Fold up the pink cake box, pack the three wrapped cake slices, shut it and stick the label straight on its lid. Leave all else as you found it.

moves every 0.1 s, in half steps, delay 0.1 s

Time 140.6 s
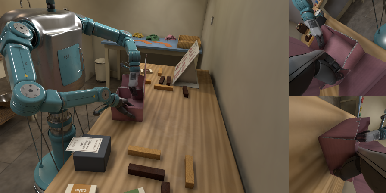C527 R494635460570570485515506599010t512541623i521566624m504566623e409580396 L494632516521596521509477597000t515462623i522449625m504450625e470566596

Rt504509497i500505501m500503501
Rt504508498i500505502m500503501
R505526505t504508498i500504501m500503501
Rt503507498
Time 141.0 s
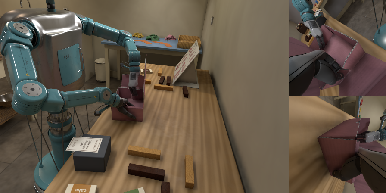C527 R494635461569571486513506599019t512537624i521572625m504569624e410579396 L494632516521596521509477597000t515462623i522449625m504450625e470566596

Ri500502500
R504524501499498494500t503508498
Rt503508498m500501500
Rt503507498i500501500
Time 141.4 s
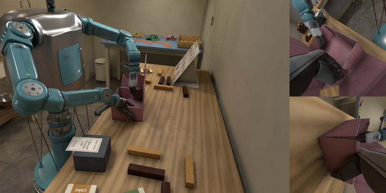C527 R494636461569571487513506599022t513535624i521574625m504571625e410579396 L494632516521596521509477597000t515462623i522449625m504450625e470566596

hold
hold
hold
Rt503511497i500498500m500499500
Rt505522492i500490498m500495499
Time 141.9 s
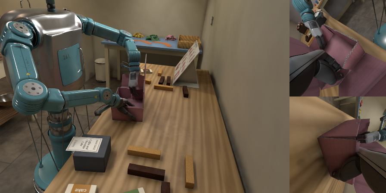C527 R494636461569571487512506599023t513535624i521575625m504572625e410578396 L494632516521596521509477597000t515462623i522449625m504450625e470566596

Rt506535484i500482496m500490497
Rt507539479i500480494m500489496
Rt507539480i499484495m500491497
hold
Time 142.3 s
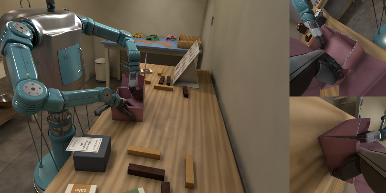C527 R494636460569571485514507599007t513539623i521561622m504562622e410579396 L494632516521596521509477597000t515462623i522449625m504450625e470566596

hold
Ri500492497m500498500
hold
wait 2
R503524505t506530485i500496499m501500500
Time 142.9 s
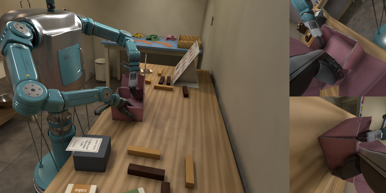C527 R494636460569571484515508598005t513541624i520560622m504561622e410580397 L494632516521596521509477597000t516462623i522449625m504450625e470566596

R503526505t506526488i500499500m500502501
Rt505522490i500502501m500503501
Rt505520492i500503501m500503501
Rt504518493i500503501m500503501
Rt504517494i500503501
